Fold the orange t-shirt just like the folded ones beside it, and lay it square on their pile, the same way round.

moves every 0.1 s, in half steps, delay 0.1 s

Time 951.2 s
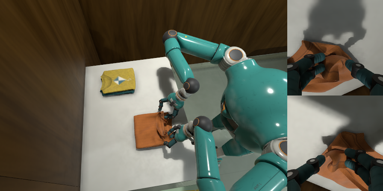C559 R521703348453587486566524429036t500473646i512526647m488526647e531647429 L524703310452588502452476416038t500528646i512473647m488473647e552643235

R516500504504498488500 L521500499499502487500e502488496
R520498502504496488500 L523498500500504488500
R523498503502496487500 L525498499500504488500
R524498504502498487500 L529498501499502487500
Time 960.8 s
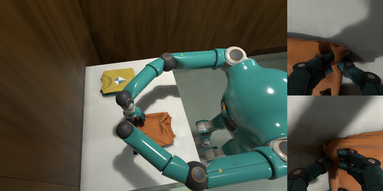C559 R485710337521598494597480512004t500490644i512510645m488510645e523656395 L487710310519597511403521488000t500510645i512492646m488492647e539654264

Li500519491
Lt500475486
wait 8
R500500500 L500504500
R503496501 L502498499
R504492500499500503500 L504492500
R504486500m500485494 L504488500499500503500
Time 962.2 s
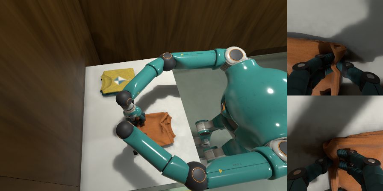C559 R485710337521598494597480512003t500490644i512510645m488510645e523656395 L488710310520597511403521488000t500509645i512492646m488493647e539654263

R505480501499500503500 L505480501i500518491
R507476500499500503500 L507476500499500503500
R508474502499500503500i500485494 L509476499500500504500
R508474502500500504500i500485493 L509476499500500504500
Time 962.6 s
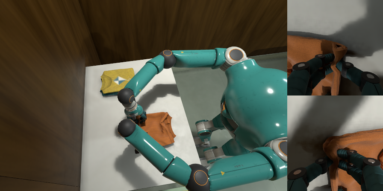C559 R486705337519598494598482512003t500489644i512510645m488510645e523654398 L489705310517598510402518488000t500509645i512492646m488493647e539651261

R507476500499500505500t500520489 L508474502499500505500
R507476500499500505500 L508474502499500505500
R508478502500500504500 L508478502500500504500
R507482500500500504500 L507484500500500504500
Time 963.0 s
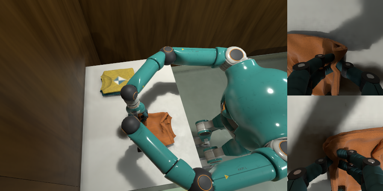C559 R488700337514599493598486512003t500489644i512510645m488510645e524651401 L491700310513599510402514488000t500509645i512492646m488493647e541648258

R504488500 L504488500
R503492501 L503490501
R503496501
hold
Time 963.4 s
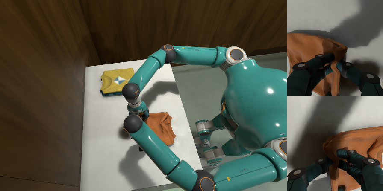C559 R489697337513599493599488512003t500489644i512510645m488510645e524649402 L492697310511599510402513488000t500509645i512492646m488493647e541647256

hold
hold
R501498502499500503500 L502498499499502503500
R503494501e501486506 L504494500
R505490501499500503500e501484506 L505488501499500503500
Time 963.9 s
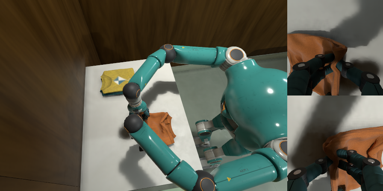C559 R489697338512599493599489512003t500489644i512510645m488510645e524649403 L492697310510599510401512489000t500509645i512492646m488493647e541646256

R507486500499500503500e502494511 L507488500499498503500
R508486502500500504500e502494511 L509486499500500504500e503488489
R510482501499500505500 L510482501500500504500
R512474500499500505500 L511474503500500507500
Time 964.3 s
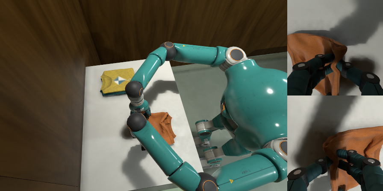C559 R491693338508599492599493512003t500489644i512510645m488510645e524646406 L494693310507599510401508488000t500509645i512492646m488493647e542643253

R514478503499500505500 L514478501500500507500
R513472502500500507500 L514472501500500507500
R514470501501500509500 L515470502498500508500
R515468502499500510500 L515470502498500508500
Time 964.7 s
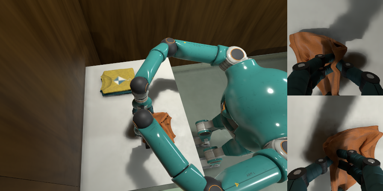C559 R494688338504600492599497512003t500489644i512510645m488510645e525643408 L497688311502600509401503488000t500509645i512492646m488493647e544641250

R515468502498500508500 L514468501500500507500
R515468502500500507500 L514468501500500507500
R514468501500500507500 L515468502498500508500
R514468501499500510500 L515468502499500510500
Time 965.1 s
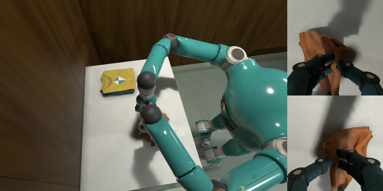C559 R497681338497600491599504512003t500489644i512510645m488510645e526640411 L500681311496600508401497488000t500509645i512492646m488493647e546637248

R515466502499500510500 L515466502499500510500
R515466502499500510500 L517466501499500510500
R515468502499500510500 L515466502499500510500
R514466501497500511500 L514466501499500510500
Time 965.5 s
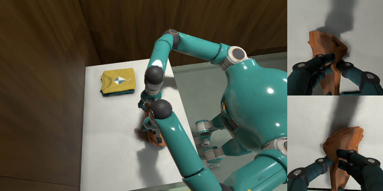C559 R500674339489599491599512512003t500489644i512510645m488510645e527635413 L503674312488599507401488488000t500509645i512492646m488493647e548633246

R513464502497500511500 L513466502499500510500
R513466502499500510500 L510466501499500510500
R510468501499500510500 L510468501497500511500
R505468501499500510500 L507468500499500510500
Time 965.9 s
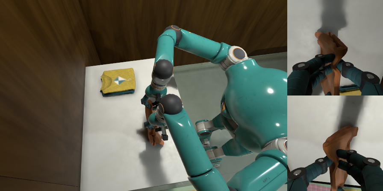C559 R503667339481598489597520511003t500489644i512509645m488509645e529631415 L506666312480598506403481488000t500509645i512492646m488493647e550629244

R503466501499500510500 L505468501499500510500
R503466501501500509500 L503468501498500508500
R503470501500500507500 L503468501498500508500
R502470499498500508500 L503468501498500508500
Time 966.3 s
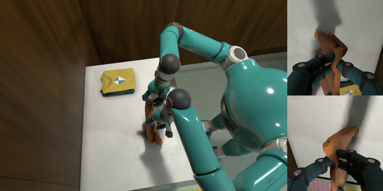C559 R504659339474596489596527512003t500489644i512509645m488509645e530628416 L507659312473596505404474488000t500509645i512492646m488493647e551625244

R502470499499500510500 L502470499499500510500
R503470501501500509500 L502472499500500507500
R503474501500500507500 L502476499500500507500
R500480500499500505500 L501478502
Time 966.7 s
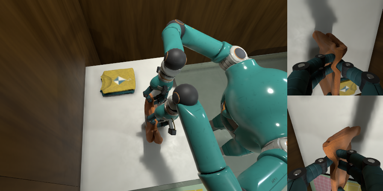C559 R504653339468594488594533511003t500489644i512509645m488509645e531624416 L507653312467594504406468489000t500509645i512492646m488493647e553622244

R500482500499500505500 L501480502499500505500e507484500
R500482500499500505500 L500484500499502505500
R502486499 L500486500500500504500
R500490500499500503500 L500490500499500503500
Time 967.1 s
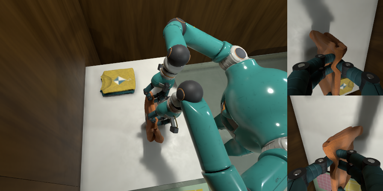C559 R504649339465593487592537511003t500489644i512509645m488509645e532622416 L507649312463593504407464489000t500509645i512492646m488493647e554619244

R500492500 L500492500499500503500
hold
hold
R500500500501500502500
